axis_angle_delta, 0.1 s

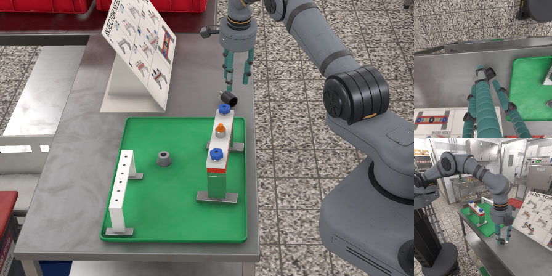R 705 -243 75, 12 -5 -99, -97 21 -13, 51. Camera -260 906 1090, 53 -56 -63, -74 -67 -3

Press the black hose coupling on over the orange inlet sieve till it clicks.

position: 0.8 0.6 -0.7; rotation: 0.26 -0.19 -0.95 0.8
